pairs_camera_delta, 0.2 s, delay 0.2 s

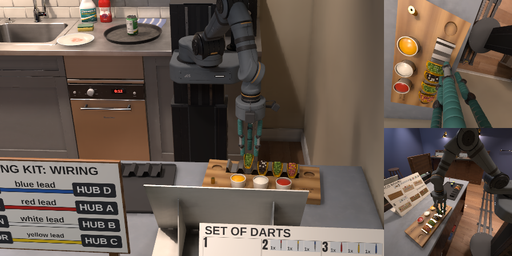R 201 77 1840, 3 88 48, -80 -27 54, 37. Base. Camera 1917, -3 -88 -48

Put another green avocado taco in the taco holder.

position x=+0 y=+20 z=+11 rotation rx=-0.3 ry=+0.2 rz=-0.4 grip=-3 | base forward=+0 left=+0 turn_left=+0.0
